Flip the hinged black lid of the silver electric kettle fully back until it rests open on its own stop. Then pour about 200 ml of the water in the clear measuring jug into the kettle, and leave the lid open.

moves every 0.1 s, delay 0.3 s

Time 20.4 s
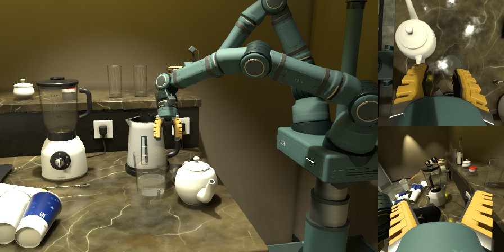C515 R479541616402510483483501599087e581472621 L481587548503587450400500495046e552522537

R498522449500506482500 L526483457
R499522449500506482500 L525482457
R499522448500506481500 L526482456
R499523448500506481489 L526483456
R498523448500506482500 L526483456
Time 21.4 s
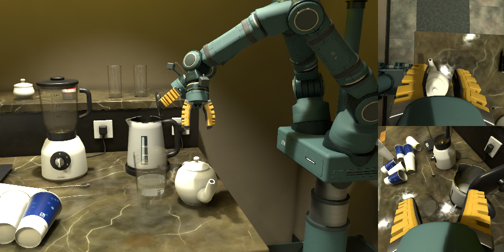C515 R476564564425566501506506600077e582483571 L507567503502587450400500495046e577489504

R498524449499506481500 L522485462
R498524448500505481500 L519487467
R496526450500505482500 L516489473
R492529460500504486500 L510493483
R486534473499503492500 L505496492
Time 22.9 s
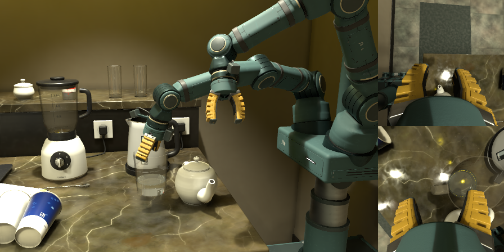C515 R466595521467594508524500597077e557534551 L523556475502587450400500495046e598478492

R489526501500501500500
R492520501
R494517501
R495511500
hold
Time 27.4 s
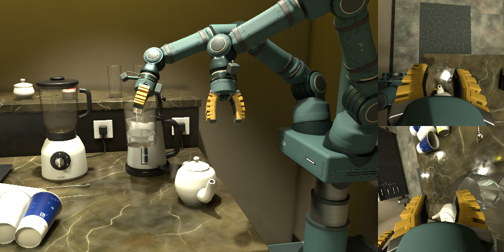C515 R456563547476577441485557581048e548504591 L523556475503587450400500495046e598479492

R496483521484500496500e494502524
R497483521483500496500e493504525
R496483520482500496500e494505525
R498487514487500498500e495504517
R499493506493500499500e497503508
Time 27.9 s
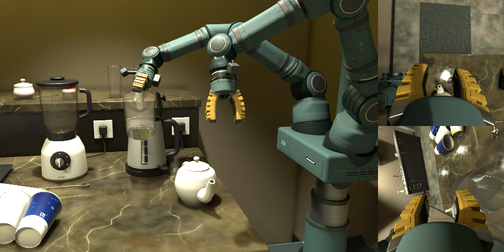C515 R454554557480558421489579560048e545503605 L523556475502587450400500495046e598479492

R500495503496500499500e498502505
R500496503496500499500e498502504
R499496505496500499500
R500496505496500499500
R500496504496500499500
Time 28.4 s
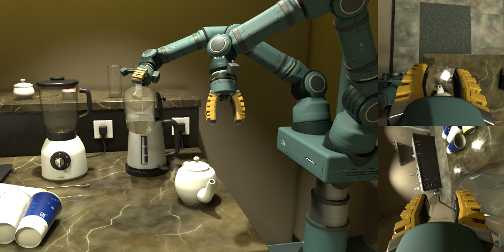C515 R453549563482543412492589545048e543505613 L523556475503587450400500495046e598479492

R500496504496500499500
R499496505496500499500
R499496505496500499500
R500496504496500499500
R500496504496500499500
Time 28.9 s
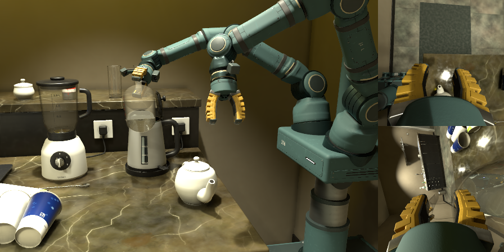C515 R453547565482537409493592539048e543506615 L523556475502587450400500495046e598479492

R499496505496500499500
R499497505496500499500
R499497504496500500500
R500496504496500500500
R500496505496500499500
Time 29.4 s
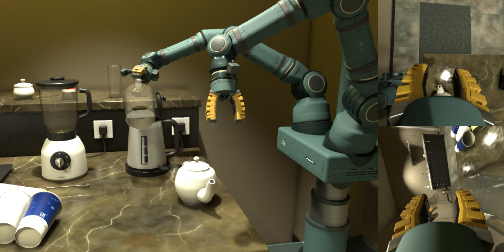C515 R452546567483531406495595532048e542507618 L523556475502587450400500495046e598479492

R499496505496500499500
R499498502497500499500
hold
hold
R501499501
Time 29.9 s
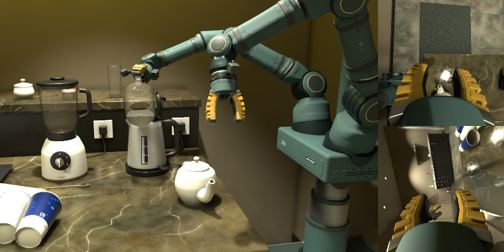C515 R452544570483524405495597526048e541508620 L523556475502587450400500495046e598479492

hold
hold
hold
hold
hold
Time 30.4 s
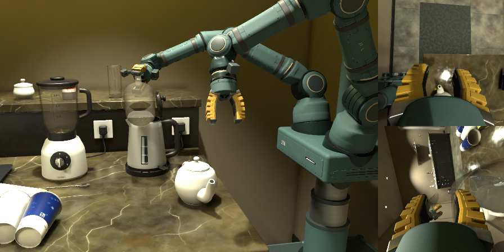C515 R452544570483524404496597525048e541509620 L523556475502587450400500495046e598479492

R500500499500500500500
R501503494504500501500
R503506489510500502500
R504510483515500503500
R505513481517500504500
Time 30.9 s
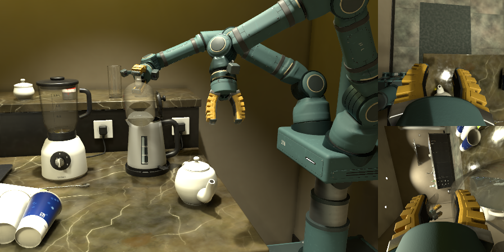C515 R452544569483524405496597526048e541509620 L523556475502587450400500495046e598479492

R505516480518500504500
R504515482518500503500
R504515480519500503500
R505516479519500504500
R505518477519500504500
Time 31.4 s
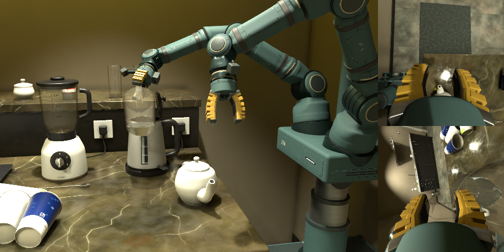C515 R454551560481549415490585552048e544504612 L523556475503587450400500495046e598479492

R505520477519500504500
R505522477519500504500
R505522479518500504500e508505463
R504518483515500503500
R503513488511500502500
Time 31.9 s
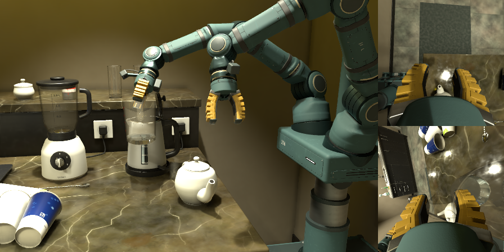C515 R456561549477574437486562577047e547503597 L523556475502587450400500495046e598479492

R501507494506500501500
R501502499503500501500
hold
hold
R500499500
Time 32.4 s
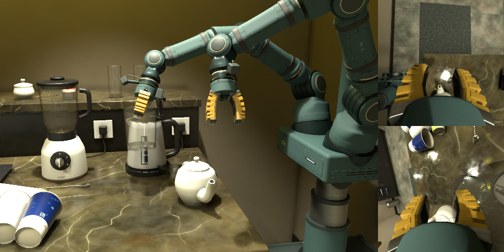C515 R457568543474584452484545588047e549506584 L523556475502587450400500495046e598479492

hold
hold
hold
hold
hold
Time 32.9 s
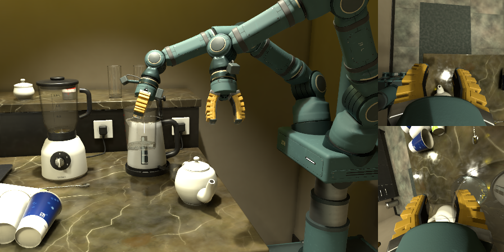C515 R457568543474584453484544588047e549505584 L523556475503587450400500495046e598479492

hold
hold
hold
hold
hold
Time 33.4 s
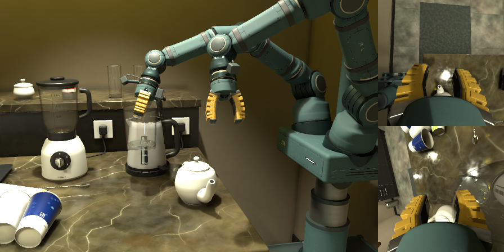C515 R457568543474584453484544588047e549505584 L523556475502587450400500495046e598479492

hold
hold
hold
hold
hold
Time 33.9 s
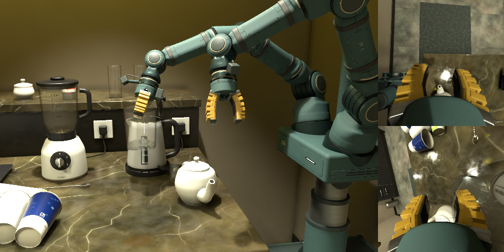C515 R457568543474584453484544588047e549505584 L523556475502587450400500495046e598479492

hold
hold
hold
hold
hold
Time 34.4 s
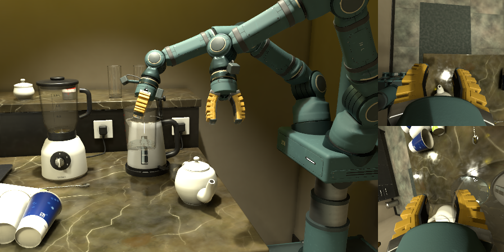C515 R457568543474584453484544588047e549505584 L523556475502587450400500495046e598479492

hold
hold
hold
hold
hold
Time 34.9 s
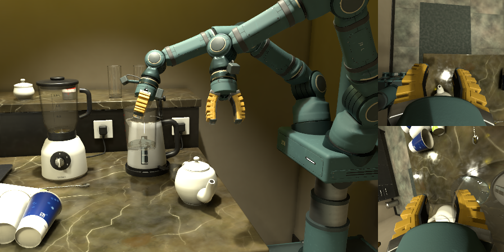C515 R457568543474584453484544588047e549505584 L523556475502587450400500495046e598479492

R501505494506502501500
R503511487511503501500
R504516480515504502500
R504519478517506502500
R505520477518506503500
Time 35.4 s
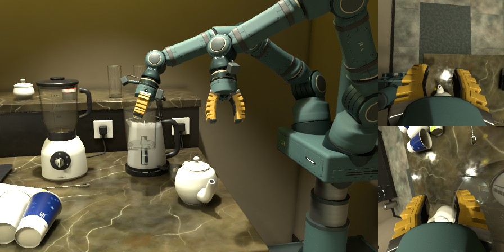C515 R457569541473586457485540590047e550506582 L523556476502587450400500495046e598479492

R505521477518506503500
R504523477517508502500
R503528478515511501500 L500500500
R502534483509514501500
R502539487504516501500
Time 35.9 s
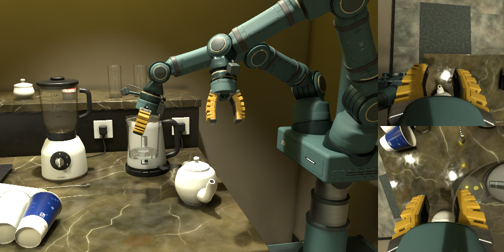C515 R459580530467594487494511599047e553517565 L523556475502587450400500495046e598479492

R502539491502516501500
R502537493501514500500
R501531495500509500500
R500525498500505500500
R500518499
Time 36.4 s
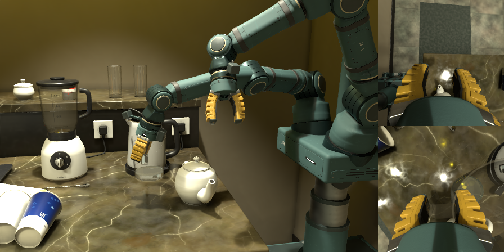C515 R460598522466594507519500598047e552539556 L523556475502587450400500495046e598479492

R501515500
R501508500
hold
hold
R500501501500500499529 L500500500500500500540
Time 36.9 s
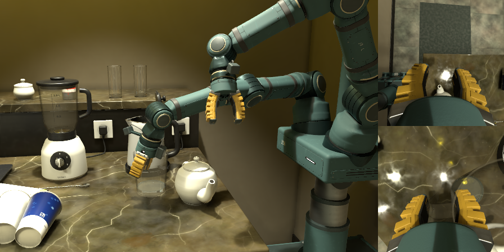C515 R460609521466594509526500597048e549550557 L522556475502587450400500495046e598479492

hold
hold
R501501500
hold
hold
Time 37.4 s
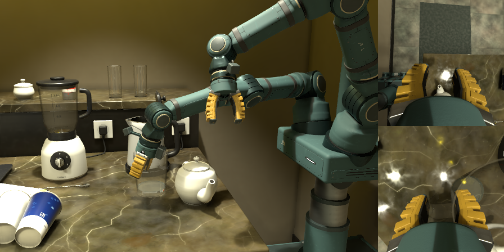C515 R460609521467594508526501597048e549551558 L523556475502587450400500495050e598479492

R500498500
R504486499
R509472498
R514459496
R517456500e524458485
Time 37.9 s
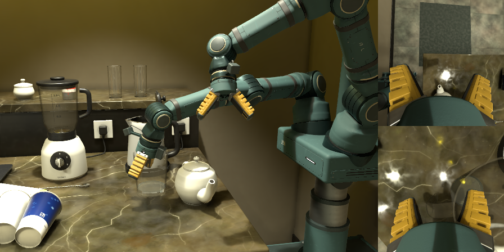C515 R460609521467594509526500597077e549551558 L522556475502587450400500495087e598479492

R519463510e529454487
R523473522e532451489
R528483532e533450494
R531490539e532453499 L500500501
R532495543501500500500e529456505 L495503510
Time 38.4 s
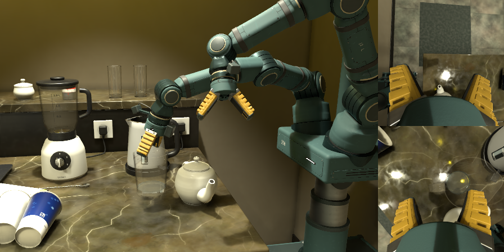C515 R468590523467594508526501597077e559531551 L522556475503587450400500495087e598479492

R531496544 L488507523500501500500
R530497543 L481511536
R530496543 L478513542500501500500
R531496543 L476514546500501500500
R531496543 L476514546500501500500
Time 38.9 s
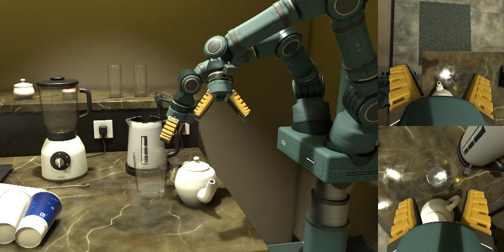C515 R485586543466594508525501597077e575506551 L520558481502587450400500495087e595479494

R530496543 L477514546500502500500
R530496543 L476514546500502500460
R530496542 L476514546500501501460
R530495542 L476514547500501501460
R528495539 L477514547
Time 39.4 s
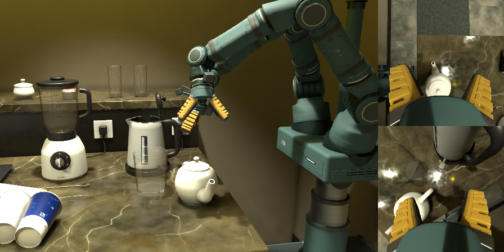C515 R501584565467594508525500597077e584489561 L508565505502587450400501498087e581486503

R525497534 L477514545500502500465
R521497529 L476515546
R516498524 L476515546
R509499514 L476515544500501500500
R504500505 L475518541
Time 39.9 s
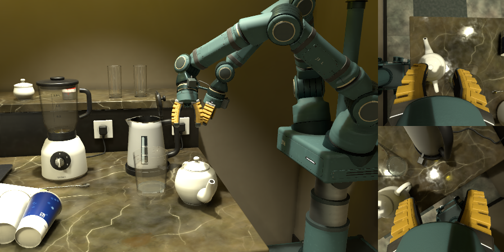C515 R516582584467594508525500597077e591477575 L496572530500586450400500500048e567496517

L476524528
L479531513500501501500
L482531501
L487526495
L492516495
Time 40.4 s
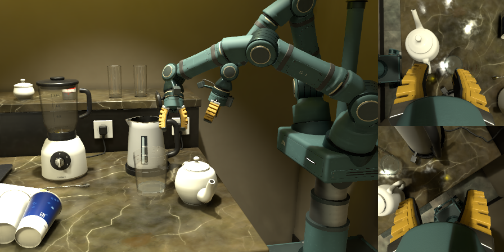C515 R520581589467594509525500597077e593474580 L484582549500586450400501501047e556513534

hold
hold
hold
hold
L500513493500501500500
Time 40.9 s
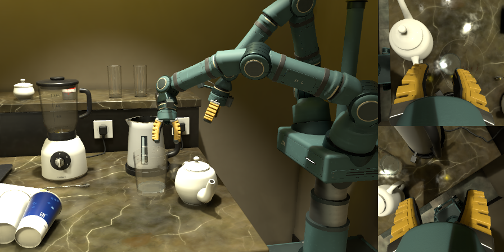C515 R520581589467594509526500597077e593474579 L480591549499586450400500501047e552523537

L501524486500502500500
L502529483500502499500
L501523486500502500500
L501520489
L501516491501501500500
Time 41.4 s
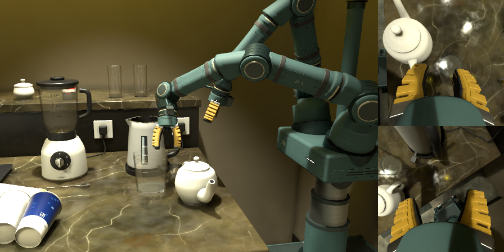C515 R520581589467594509526500597077e593474579 L480598545498586450400500503047e551524535

L500510494500501500500
L500504498500501500500
hold
L501499500500500500460
L500500499500500500460
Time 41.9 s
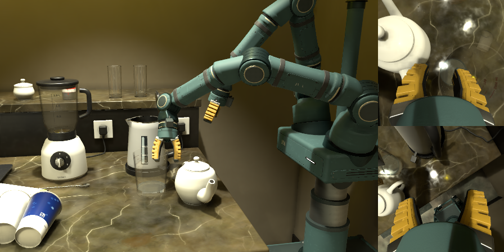C515 R520581589467594509526500597077e593474579 L480606540497586450400500505047e550527531

L500500500500500500460
hold
hold
L500500500500500500465
hold
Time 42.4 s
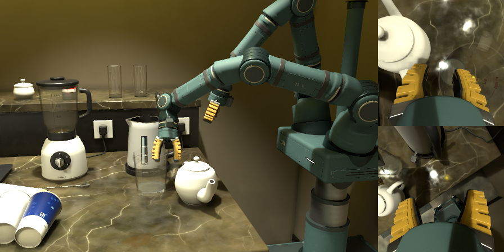C515 R520581589467594509526500597077e593474579 L480606540497587450400500506044e550527531

hold
L500501500
hold
hold
L499489497500501500500
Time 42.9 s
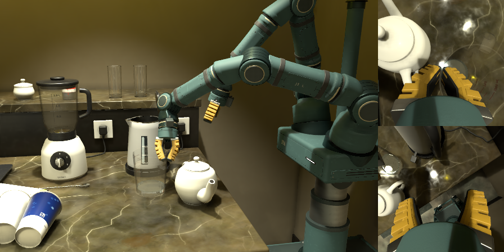C515 R520581589467594509526500597077e593474579 L480605540497587450400500505001e550527531

L499478493500504500500
L497477482500509500500
R501499500 L495485472500515500500
L493493465500518501500
L493496464500519501500
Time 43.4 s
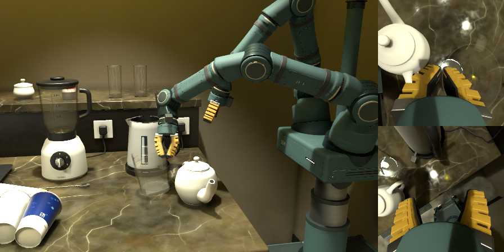C515 R520581589467594509526500597077e593474579 L480600538496587450400501509002e551524530

L493497463500519501500
L493497464500519501500
L494498465500519500500
L494498465500519500500
L493498464500519501500
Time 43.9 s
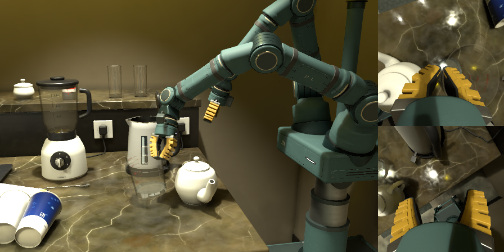C515 R520581589467594509526500597077e594474580 L476598520480587454409500541001e555516516

L493498463500520501500
L493499466500519500500
L492498466500519501500
L490499467500519501500
L489499468500519501500
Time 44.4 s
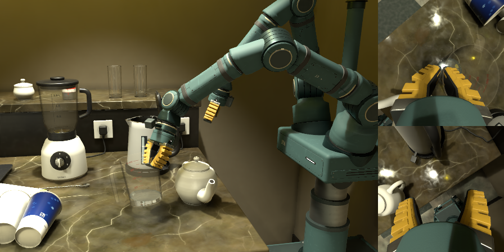C515 R520581589467594509526500597077e594474580 L472597502466587464428500570001e559513502

L488500468500520500500
L488500469500520500500
L489501470501519500500
L489501469500519501500
L489500468500520501500
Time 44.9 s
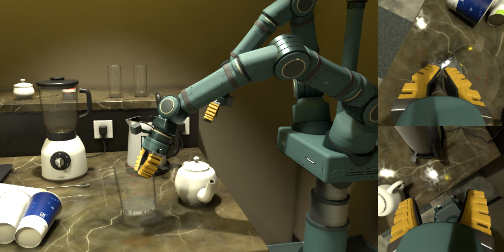C515 R520581589467594509526500597077e594474580 L466597485456587478456501590001e563517487

L488500468500520501500
L489501471500518500500
L490504473500517500500
L492509478500514501500
L495515485500510501500
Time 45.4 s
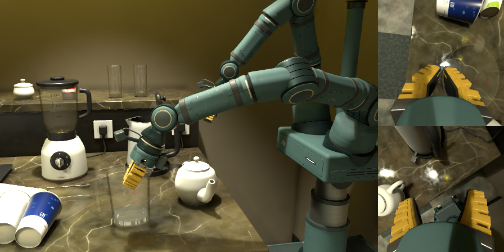C515 R520581589467594509526500597077e594474580 L460598469451587494489500599001e565531475

L498517493
L499515498500502500500
L500509501
L500504501
hold
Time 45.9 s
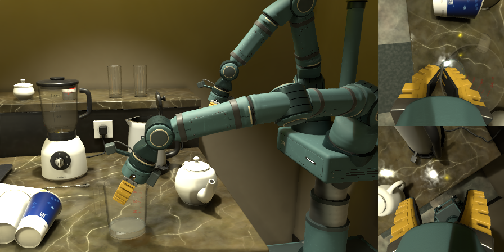C515 R520581589467594509526500597077e594474580 L456604461450586503507500600001e563546474

hold
L500502500501501500539
hold
L500501500500500499500
hold
